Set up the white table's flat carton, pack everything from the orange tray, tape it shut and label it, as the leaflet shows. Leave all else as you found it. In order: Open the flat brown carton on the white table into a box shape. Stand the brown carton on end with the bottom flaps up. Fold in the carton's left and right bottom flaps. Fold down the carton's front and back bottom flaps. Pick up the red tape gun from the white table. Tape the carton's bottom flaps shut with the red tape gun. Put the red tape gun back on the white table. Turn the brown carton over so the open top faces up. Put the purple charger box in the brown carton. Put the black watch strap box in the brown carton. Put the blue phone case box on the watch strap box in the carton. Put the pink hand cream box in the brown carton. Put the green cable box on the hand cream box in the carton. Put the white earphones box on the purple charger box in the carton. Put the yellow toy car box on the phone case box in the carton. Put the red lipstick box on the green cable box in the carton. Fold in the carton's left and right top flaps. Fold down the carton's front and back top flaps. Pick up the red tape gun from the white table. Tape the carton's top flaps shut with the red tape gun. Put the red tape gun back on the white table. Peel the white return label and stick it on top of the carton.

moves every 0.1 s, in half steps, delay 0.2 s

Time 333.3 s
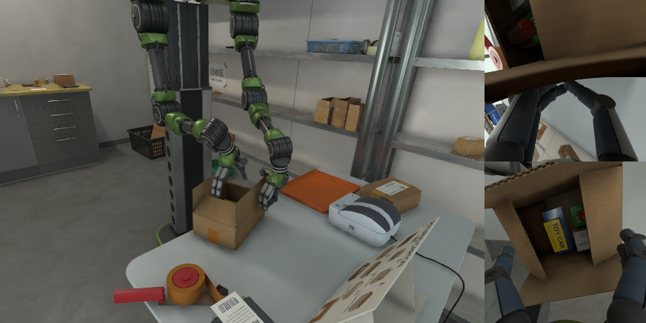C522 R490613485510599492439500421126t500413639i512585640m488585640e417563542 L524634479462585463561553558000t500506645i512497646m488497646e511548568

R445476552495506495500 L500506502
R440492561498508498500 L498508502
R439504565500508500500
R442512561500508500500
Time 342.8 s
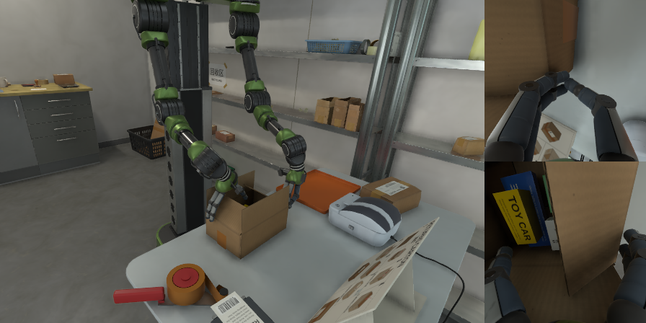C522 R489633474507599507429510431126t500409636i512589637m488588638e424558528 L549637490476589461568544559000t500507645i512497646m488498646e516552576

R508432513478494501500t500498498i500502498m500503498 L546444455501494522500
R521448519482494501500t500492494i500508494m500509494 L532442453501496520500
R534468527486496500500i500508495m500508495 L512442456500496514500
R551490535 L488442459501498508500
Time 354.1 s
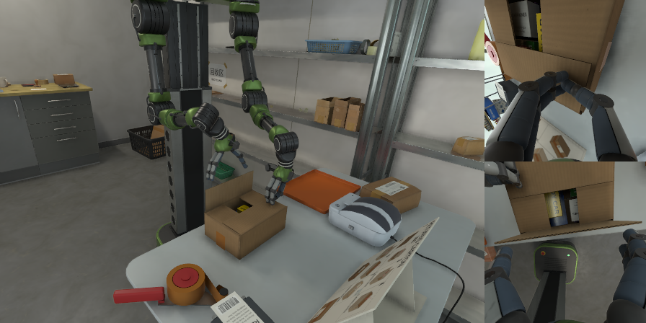C522 R487607494514598485427500432126t500411637i512588638m488588638e408565553 L530632486464585461559553561000t500502643i512496647m488496647e511553575

R545540459500498500500
R554532450
R550528453500496500500
R541524460
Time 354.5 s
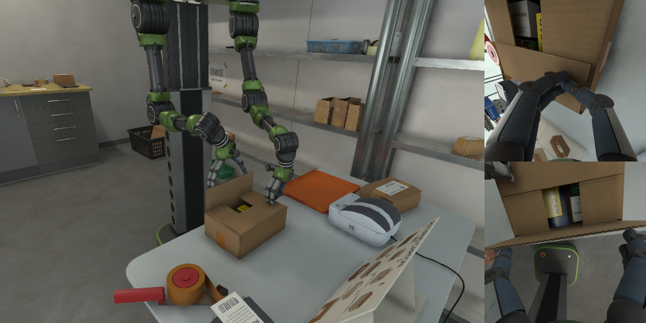C522 R490616491514598485427500432126t500410636i512588638m488588638e411564549 L530632486464585461559553561000t500502643i512496647m488496647e511553575

R527520474t500501501i500499500
hold
Ri500498501
Rt500502501
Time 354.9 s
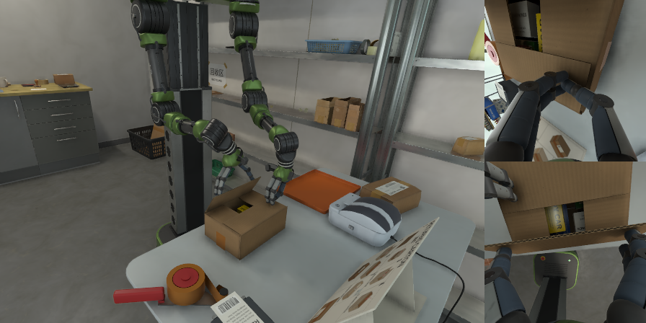C522 R496619486514598485428500431126t500410636i512589637m488588638e416563544 L531632486464585461559553561000t500502643i512496647m488496647e511553575

R502502498i500497502
hold
R502504498
R507512493498498500500i500496502
R512524486498496500500
R521542479500492500500t500502501
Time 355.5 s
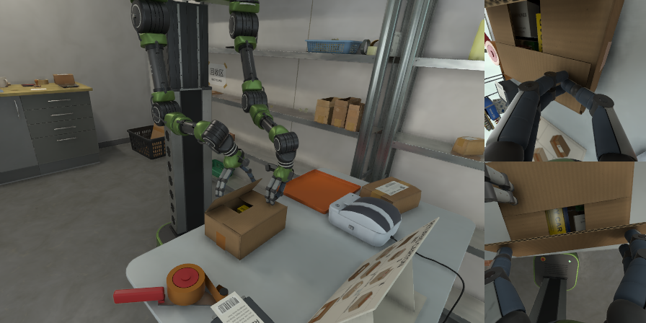C522 R497619485515598485428500431126t500411636i512589637m488588638e417563543 L531632486464585461559553561000t500502643i512496647m488496647e511553575

R525558474500490500500i500495502
R521566477500490502500
R516562482500492500500i500494503
R507546491
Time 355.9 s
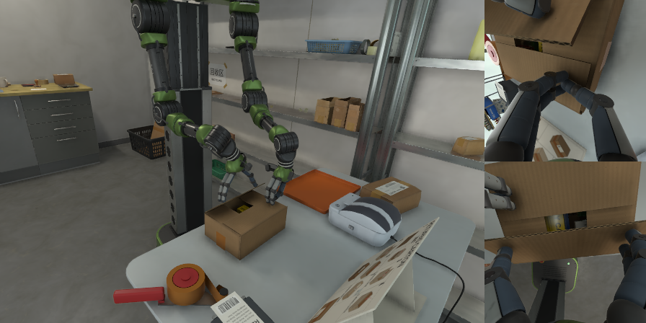C522 R499624483515598485430500429126t500411637i512590636m488588638e420562540 L531632486464585461559553561000t500502643i512496647m488496647e511553575

Ri500495503
Ri500496503
hold
Ri500498501
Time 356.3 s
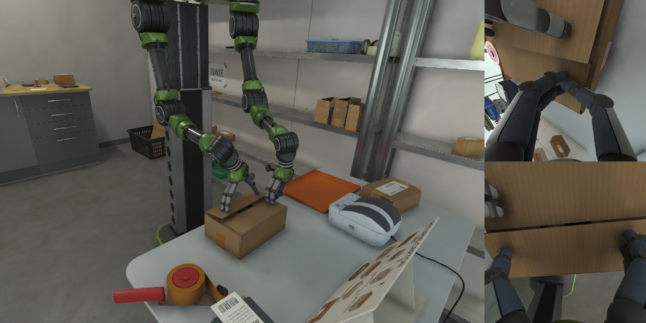C522 R502632480515598485432500427126t500411636i512586638m488588638e423561537 L531632486464585461559553561000t500502643i512496647m488496647e511553575

Ri500499501
hold
Ri500500501
Rm500499500
Rt500502502i500501500
hold
Ri500501499
Rt500498498i500504496m500502498
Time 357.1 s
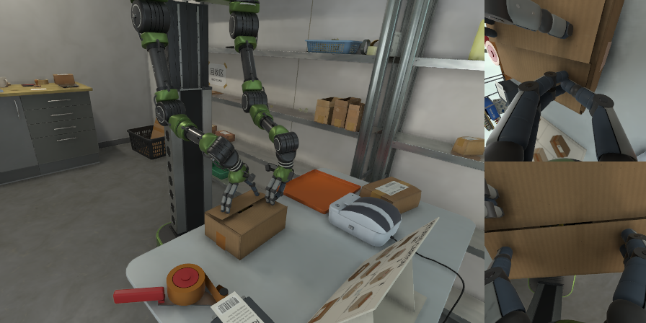C522 R502632480515598485432500427126t500411637i512586639m488588637e423561537 L531632486464585461559553561000t500502643i512496647m488496647e511553575

R496494503t500491494i500511492m500509495 L496506503t500506501i500500499m500499499
R495482505t500490493i500513491m500510494 L500494500t500515503i500489500m500489500
R491458507t500491493i500508495m500510494 L504470497t500521503i500482500m500482500
R487436510t500495495i500503498m500506496 L510444497t500523504i500483501m500483501
R481414511t500500499i500498501m500498501 L518420501t500521503i500489500m500489500
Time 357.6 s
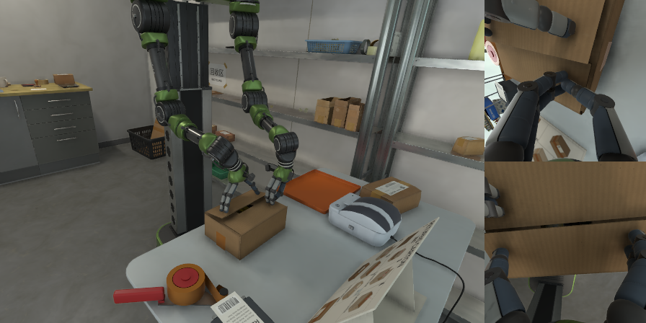C522 R501630480516598486432500426126t500403632i512596632m488596632e422561538 L530631486464585462559553561000t500505642i512492646m488491646e511553575

R479402507500498500500t500507505i500492505m500491506 L526408511t500513502i500498500m500498500
R476402501494492501500t500517510i500483509m500482510 L532404526t500517501i500492500m500492500
R474414500486484502500t500530514i500474512m500474512 L532406544498500500500t500521499i500486500m500487500
R474438500472470502500t500501500i500497502m500500499 L523418578496500499500t500512499i500487500
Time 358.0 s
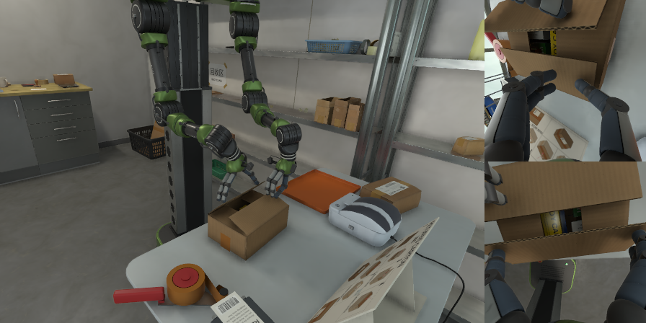C522 R499618481516598485433500426126t500405632i512593635m488594634e419562540 L533620486464585462559552561031t500527646i512479647m488478647e512554577

R476460499460458502500t500500502i500497504m500500502 L510434612492500497500t500501500
R476476499450448501500t500502504i500493504m500496505 L497446638491500495500t500495500
R476482499446444502500t500507505i500492505m500492506 L491452651489500495500t500495500
R473484498446442504500t500512504i500490503m500487505 L489454653491500493500
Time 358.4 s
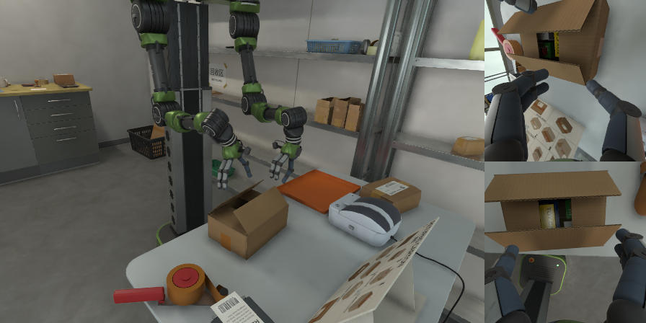C522 R495608480518595474446487417126t500416640i512582642m488585640e416563544 L537607498465584460559553560057t500540645i512466647m488466647e509560591

R475486497448442505500t500513502i500489502m500487503 L489456653489500493500
R475488495450440507500t500512501i500486501 L491456651491502493500
R475488495453438509500t500512500i500488500m500487500 L491456649491502495500
R475486495453436511500t500511500i500489500m500488500 L490456645491502495500
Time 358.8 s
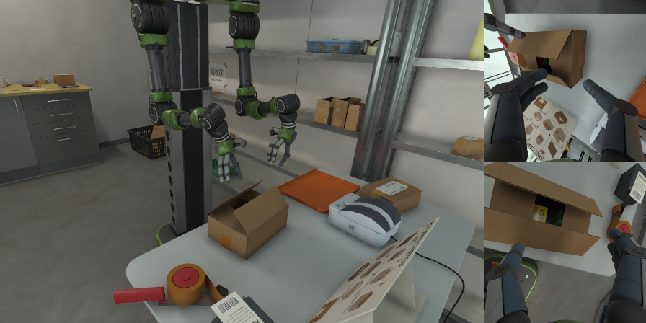C522 R492605480527586456470464412124t500429645i512569646m488571646e411564549 L536601519468583455561555557054t500536645i512465647m488465647e502564607

R475486495455436512500t500511500i500489500m500489500 L489460637491500495500
R473486496456436514500t500512500i500488500m500488500 L491466610
R475486493458436516500t500511500i500488500m500488500 L493476580495500497500
R473486492460434520500t500511500i500488500m500488500 L496486545
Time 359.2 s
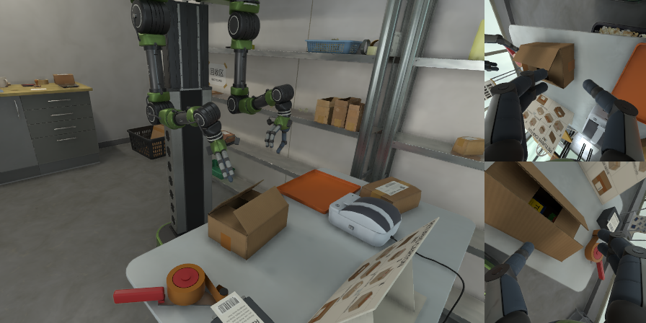C522 R488603478542574447506439421092t500445646i512553647m488556647e406565555 L535593544470582450563556554054t500536645i512465647m488465647e488564628

R475486491463434523500t500511500i500490500m500488500
R475486491465434525500t500505500i500495500m500495500
R475484493467434527500t500505500i500496500m500495500
R475484493470434529500t500508499i500493499m500494499
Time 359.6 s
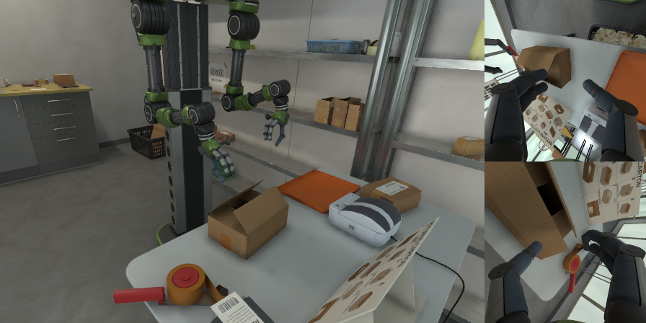C522 R484601477553567449538427443065t500458646i512539647m488541647e403565558 L534591551471581449564556553054t500536645i512465647m488465647e484564631

R475482491470434532500t500521496i500484498m500484498
R475482491473434534500t500505500i500497500m500496500
R476482489475434538500t500494501i500505501m500502501
R477482491479436539500t500489502
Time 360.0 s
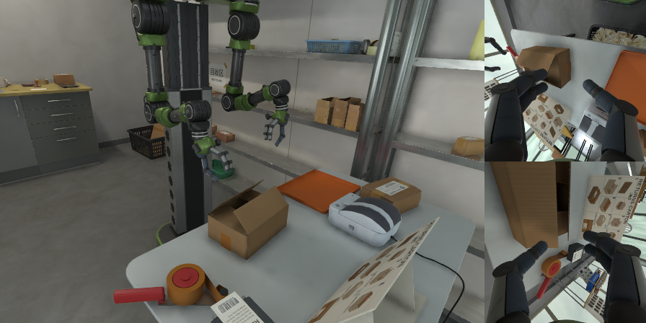C522 R481598476560568458564428475042t500472644i512529646m488532646e403565558 L534591551471581449564556553054t500536645i512465647m488465647e484564631

R477482491482436541500m500504500
R477480491484436545500
R477480491484438547500
R477480491489438548500
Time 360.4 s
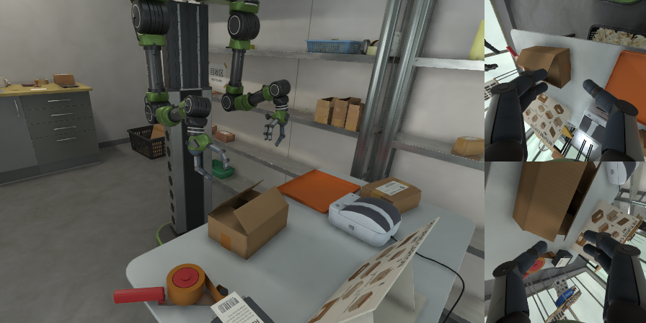C522 R478596474558575469580440504056t500463646i512536647m488536647e405565556 L534591551471581449564556553054t500536645i512465647m488465647e484564631

R477480491491440550500
R479480491493442553500
R479480491496444555500
R479480493498446557500
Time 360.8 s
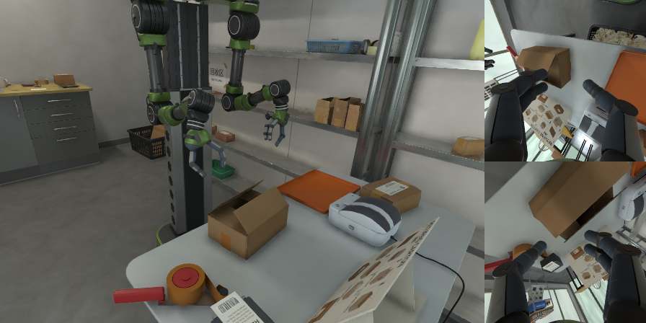C522 R473593473544588483585466540058t500462646i512537647m488537646e410565550 L534591551471581449564556553054t500536645i512465647m488465647e484564631

R479480493500448557500
R481482495501454550500
R485486496502464540500
R490490497500478526500
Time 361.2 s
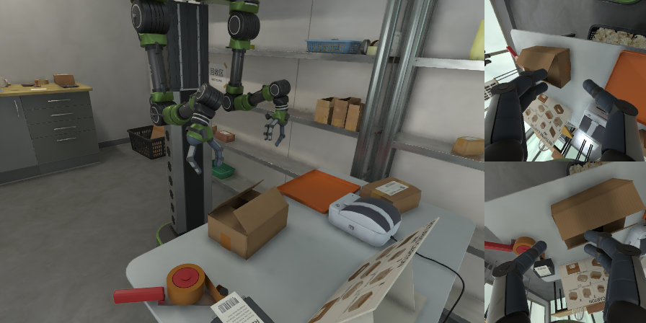C522 R470590471519598491576492565058t500462646i512537647m488537646e416564545 L534591551471581449564556553054t500536645i512465647m488465647e484564631

R494496499500488514500
hold
hold
hold
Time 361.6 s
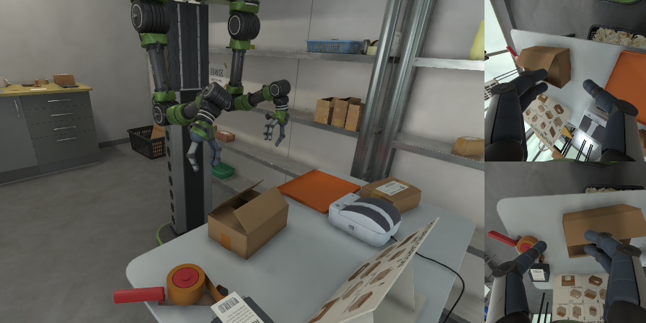C522 R468589471505600493567502574058t500462646i512537647m488537646e418563544 L534591551471581449564556553054t500536645i512465647m488465647e484564631

hold
B500499501
B500494504
B499488508
B498481513
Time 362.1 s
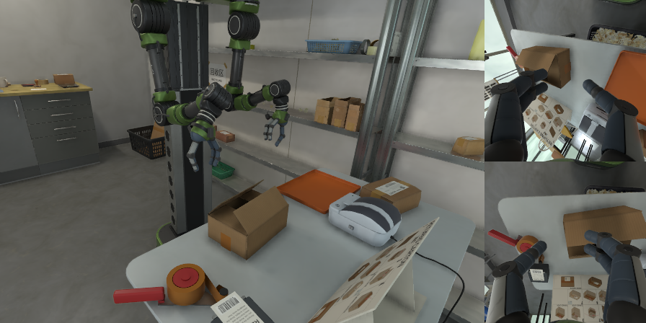C522 R468589471505600493567502574058t500462646i512537647m488537646e418563544 L534591552471581449564556553054t500536645i512465647m488465647e484564631

B498475517
B498468521
B498462525
B497457529
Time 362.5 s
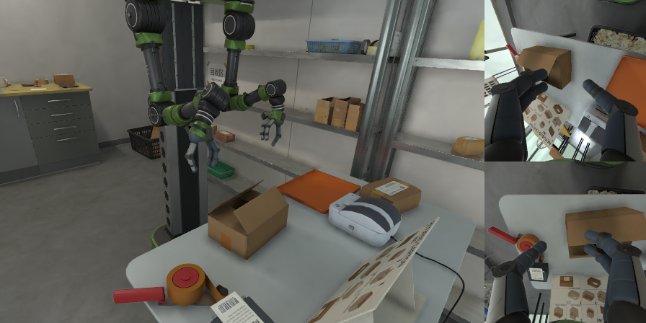C522 R466589467505600493563502578058t500462646i512537647m488537646e412563537 L528591551473581448561556556054t500536645i512465647m488465647e474564628

B497452533
B497447537
L496498501 B497442540
B497438542
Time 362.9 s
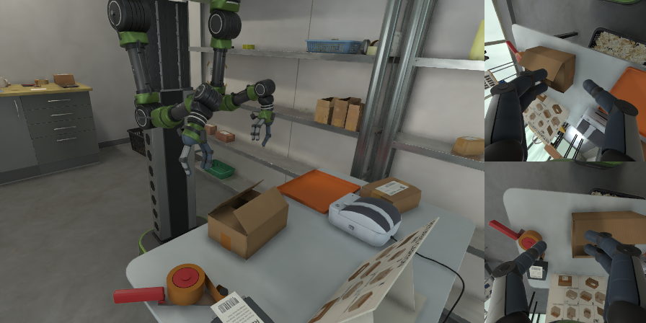C522 R462589461505600494557502582058t500462646i512537647m488537646e404563529 L518591550477581446556556561054t500536645i512465647m488465647e460564623

B497434545
B497431547
B497428549
B497426550
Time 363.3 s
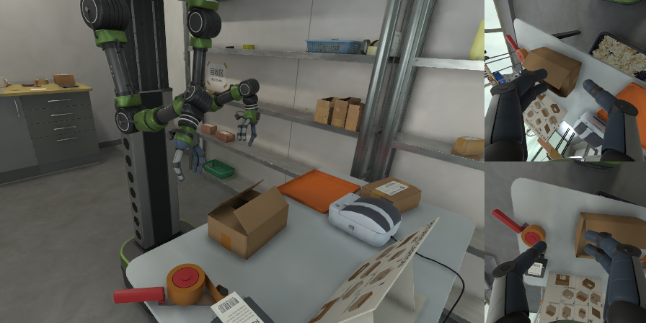C522 R457589450506600494545502589058t500462646i512537647m488537646e390563507 L500591546485581443547556568054t500536645i512465647m488465647e430564608

B497425551
B497424552
B497423553
B497423553
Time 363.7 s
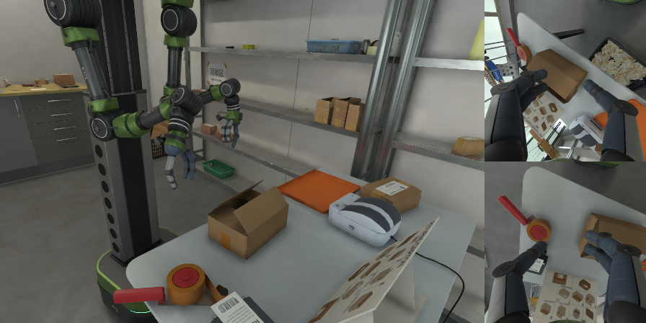C522 R454589437507600495531502595058t500462646i512537647m488537646e379563484 L482591538494581442537556574054t500536645i512465647m488465647e404564590

B496424552
B496426550
B497428549
B497430548
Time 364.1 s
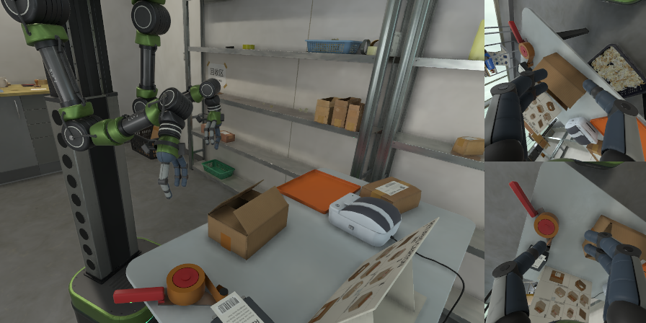C522 R452589424508600497516502599058t500462646i512537647m488537646e371563459 L464591528503581442525556579054t500536645i512465647m488465647e380564568

B497432547
B497436544
B497440541
B497444538
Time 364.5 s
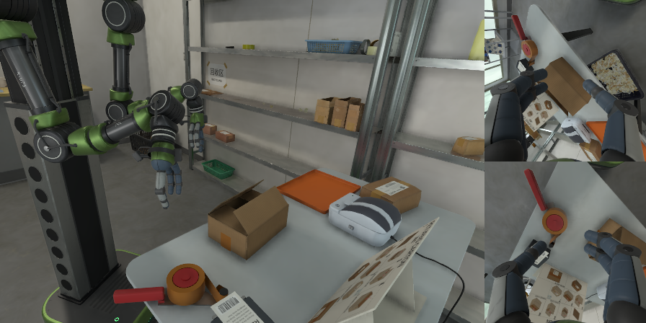C522 R452589412508600498503502600058t500462646i512537647m488537646e367563436 L451591517511581443514556582054t500536645i512465647m488465647e361564545

B497449535
B498454531
B498460527
B498466523
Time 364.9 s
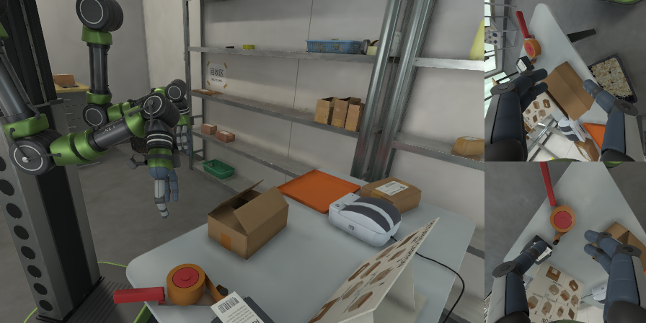C522 R453589404508600499494502600058t500462646i512537647m488537646e367563422 L442591508516581444507556583054t500536645i512465647m488465647e352564530

B497472519
B498478515
B499484511
B499491506
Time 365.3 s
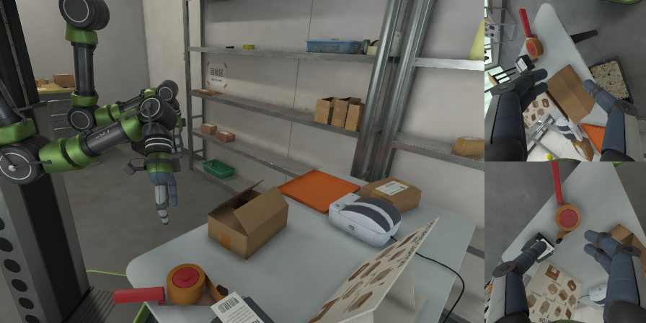C522 R455589398508600499487502599058t500462646i512537647m488537646e367563408 L437591501520581445501556583054t500536645i512465647m488465647e344564515

hold
hold
hold
hold
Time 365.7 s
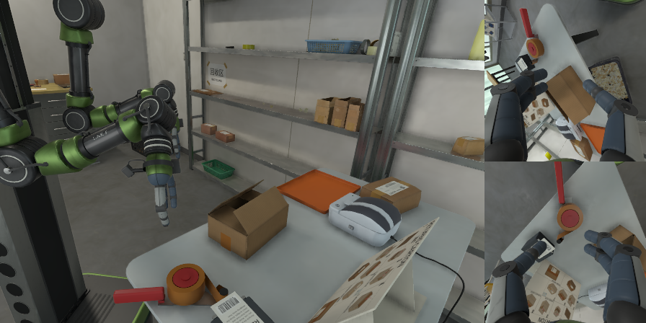C522 R455589397508600499486502599058t500462646i512537647m488537646e367563406 L436591500520581445500556583054t500536645i512465647m488465647e343564513

hold
hold
R498502498 L498502498
R498514500e502514500 L498514500e502514500
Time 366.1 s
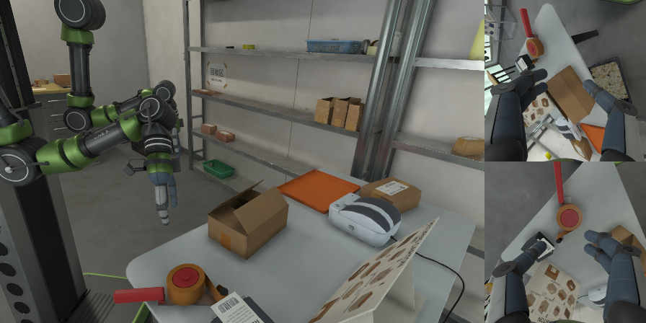C522 R455589397508600499486502599058t500462646i512537647m488537646e367563406 L436591500520581445500556583054t500536645i512465647m488465647e343564513

R498532500e500532500 L498532500e502532500
R498550500e500548500 L498550500e500548500
R498562500e498556500 L498562500e498556500
R498564500e498558500 L498566500e498558500
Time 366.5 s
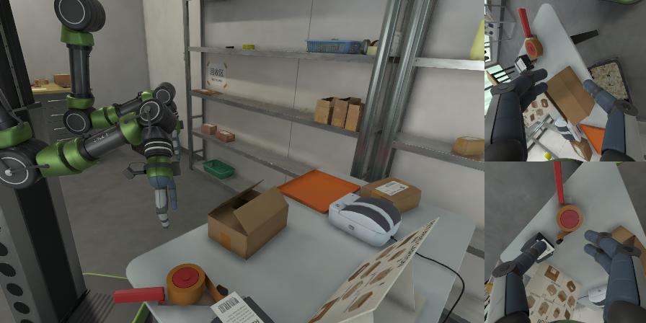C522 R455593397508600499486502599058t500462646i512537647m488537646e367567406 L436595500520581445500556583054t500536645i512465647m488465647e342567513

R498560500e500558500 L498558500e500558500
R498544500e504554501 L498542500e504556499
hold
hold
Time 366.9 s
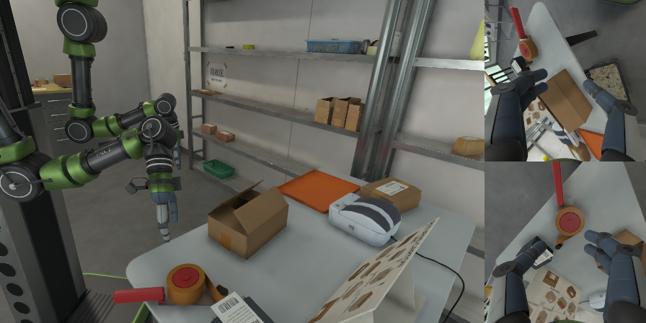C522 R455603397508600499486502599058t500462646i512537647m488537646e367576406 L436605500520581445500556583054t500536645i512465647m488465647e342576513

hold
hold
R492514497
R485532492500500502500
R472566486501500506500
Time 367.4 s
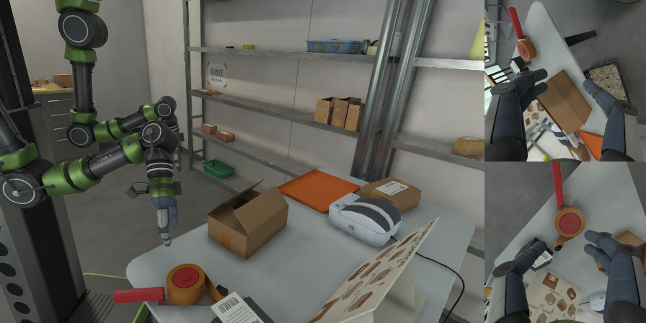C522 R455604397508600499486502599058t500462646i512537647m488537646e367578406 L436606500520581445500556583054t500536645i512465647m488465647e343579513

R461596479501500508500
R452618476501500510500
R450622475501500510500 L498500498
R457604480501502508500
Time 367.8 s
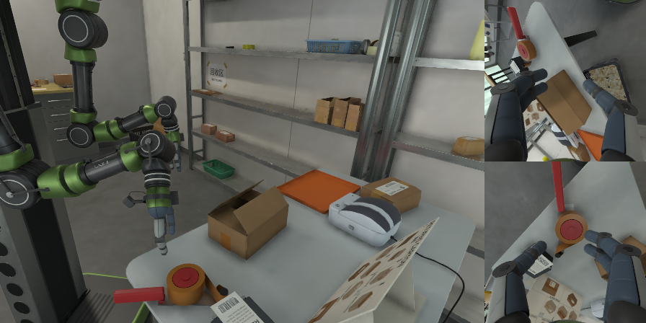C522 R451615395505600499486501599058t500462646i512537647m488537646e361579405 L436606500520581445500556583054t500536645i512465647m488465647e343579513

R466576485501502506500
R480544491 L498500500
R489520495500500502500
hold
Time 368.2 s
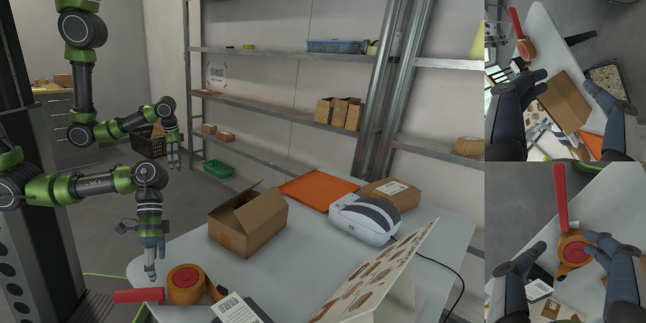C522 R445629392501600500486500599058t500462646i512537647m488537646e356580404 L436606500520581445500556583054t500536645i512465647m488465647e343579513

hold
R498500500
hold
Rt500504500i500496500m500496500
R498506500t500505500i500495500m500495500
R500514500t500505500i500495500
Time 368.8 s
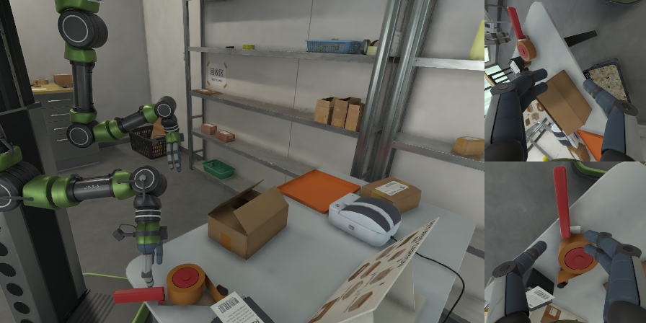C522 R444632392500600500486500599057t500463646i512537647m488536646e355580404 L436606500520581445500556583054t500536645i512465647m488465647e343579513

R500530500t500504499i500496499m500497500
R500546500t500513497i500490498m500490499
R498558500500498500500t500501500i500499500m500499500
R500562500
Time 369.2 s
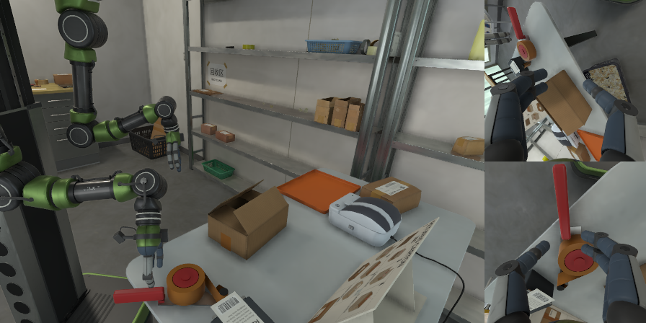C522 R444636392500600500486500599043t500470645i512530646m488530646e355580404 L436606500520581445500556583054t500536645i512465647m488465647e343579513

R498558500
R500552500
R498544500
R498540500t500499500
